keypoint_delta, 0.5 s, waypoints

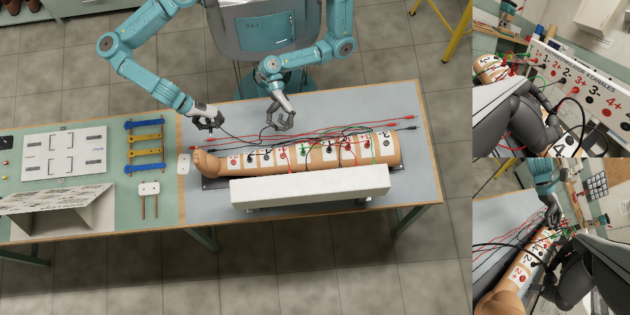R -285 1533 607, 3 92 -39, 100 0 7, 1, tips 17 34 107, 19 57 107, 7 44 65. L -73 1605 620, -40 39 -83, -90 0 44, 1, tips 18 -35 106, 18 -58 108, 7 -44 66. Base. Camera 1808, -12 94 31, 99 13 0

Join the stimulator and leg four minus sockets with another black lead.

R500500500504500500495500500t500503499i500497498m500500500 L468515459506510500498509504t500498499i500502499m500500500 B500500500
